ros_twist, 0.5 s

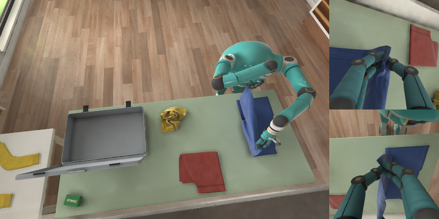R 298 -79 267, -5 0 -100, -15 99 1, 0, tips 0 -6 146, 12 3 147, -12 5 148. L 712 -63 177, 48 -19 -86, 15 -94 30, 0, tips 0 7 146, 12 -6 147, -12 -4 147. Base. Camera 953 -679 1269, -42 -1 -91, -3 100 0

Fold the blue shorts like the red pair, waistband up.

right_twist: {linear: {x: 0.000, y: -0.023, z: 0.050}, angular: {x: 0.01, y: -0.02, z: 0.00}}
right_gripper: {position: 0.000}
right_thumb: {thumb_x: 0.000, thumb_y: 0.000, thumb_z: 0.000}
right_index: {index_x: 0.000, index_y: 0.000, index_z: 0.000}
right_middle: {middle_x: 0.000, middle_y: 0.000, middle_z: 0.000}
left_twist: {linear: {x: -0.003, y: 0.010, z: 0.002}, angular: {x: 0.00, y: 0.01, z: 0.00}}
left_gripper: {position: 0.000}
left_thumb: {thumb_x: 0.000, thumb_y: 0.000, thumb_z: 0.000}
left_index: {index_x: 0.000, index_y: 0.000, index_z: 0.000}
left_middle: {middle_x: 0.000, middle_y: 0.000, middle_z: 0.000}
cmd_vel: {linear: {x: 0.000, y: 0.000}, angular: {z: 0.000}}
